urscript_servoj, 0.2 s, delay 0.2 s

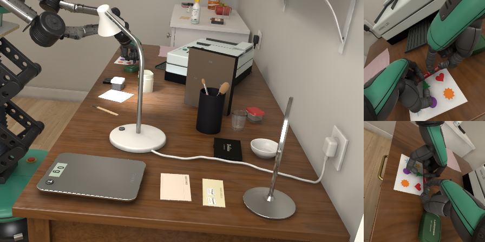R joints 58 -4 -64 61 48 -53 -10, 524 185 7, 1 2 -100, 47 88 2, 0, tips 33 78 95, 29 110 121, 5 40 64, -10 37 59, -22 38 55. L joints 20 52 -25 103 42 -55 25, 522 282 5, -2 -7 -100, -100 10 1, 12, tips 17 -27 107, 18 -64 108, 7 -44 66, -10 -41 59, -21 -41 53. Torso joints 227. Base. Camera 703 -1548 529, 4 91 -41, 100 0 9
servoj([1.0124, -0.0720, -1.1108, 1.0579, 0.8305, -0.9281, -0.1677]) # right
rq_move(255) # right
set_thumb([0.033, 0.078, 0.095]) # right
set_index([0.029, 0.110, 0.121]) # right
set_middle([0.005, 0.040, 0.064]) # right
set_ring([-0.010, 0.037, 0.059]) # right
set_little([-0.022, 0.038, 0.055]) # right
servoj([0.3554, 0.9075, -0.4348, 1.8052, 0.7253, -0.9636, 0.4350]) # left
rq_move(222) # left
set_thumb([0.017, -0.027, 0.107]) # left
set_index([0.018, -0.064, 0.108]) # left
set_middle([0.007, -0.044, 0.066]) # left
set_ring([-0.010, -0.041, 0.059]) # left
set_little([-0.021, -0.041, 0.053]) # left
set_torso([0.227])
set_base([0.000, 0.000, 0.0000])

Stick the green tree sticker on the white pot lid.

servoj([1.0155, -0.0794, -1.1152, 1.0440, 0.8291, -0.9350, -0.1683]) # right
set_index([0.029, 0.107, 0.122]) # right
servoj([0.3776, 0.9303, -0.4141, 1.8469, 0.7565, -1.0174, 0.4441]) # left
rq_move(255) # left
set_thumb([0.017, -0.028, 0.105]) # left
set_index([0.018, -0.059, 0.106]) # left
set_base([0.000, 0.000, 0.0005])
